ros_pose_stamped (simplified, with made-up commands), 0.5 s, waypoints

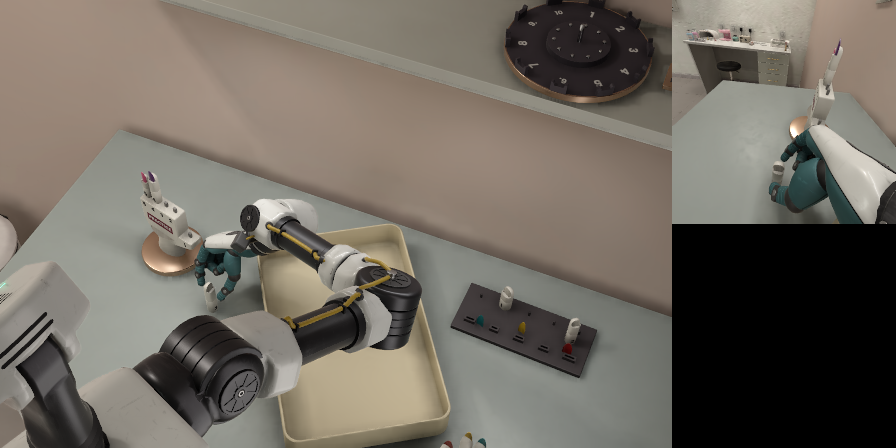R 379 -435 885, -5 49 -87, 100 9 0, 20, tips 15 23 124, 15 71 125, 7 43 74, -10 40 66, -21 39 59. Base. Camera -495 101 2290, 45 -44 -78, -71 -71 -1
pose: {position: {x: 0.3788, y: -0.4352, z: 0.8853}, orientation: {x: -0.654, y: -0.712, z: -0.172, w: 0.190}}
gripper: {position: 0.0198}
thumb: {thumb_x: 0.0152, thumb_y: 0.0225, thumb_z: 0.1242}
index: {index_x: 0.0152, index_y: 0.0714, index_z: 0.1255}
middle: {middle_x: 0.0066, middle_y: 0.0432, middle_z: 0.0741}
ring: {ring_x: -0.0098, ring_y: 0.0403, ring_z: 0.0662}
little: {little_x: -0.0214, little_y: 0.0386, little_z: 0.0592}
base: {forward: 0.0000, left: 0.0000, turn_left: 0.000}

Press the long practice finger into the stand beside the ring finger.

pose: {position: {x: 0.3798, y: -0.4331, z: 0.8861}, orientation: {x: -0.618, y: -0.730, z: -0.190, w: 0.222}}
gripper: {position: 0.0195}
thumb: {thumb_x: 0.0153, thumb_y: 0.0224, thumb_z: 0.1242}
index: {index_x: 0.0151, index_y: 0.0706, index_z: 0.1248}
middle: {middle_x: 0.0066, middle_y: 0.0434, middle_z: 0.0736}
ring: {ring_x: -0.0098, ring_y: 0.0404, ring_z: 0.0662}
little: {little_x: -0.0211, little_y: 0.0384, little_z: 0.0585}
base: {forward: 0.0001, left: 0.0000, turn_left: 0.000}
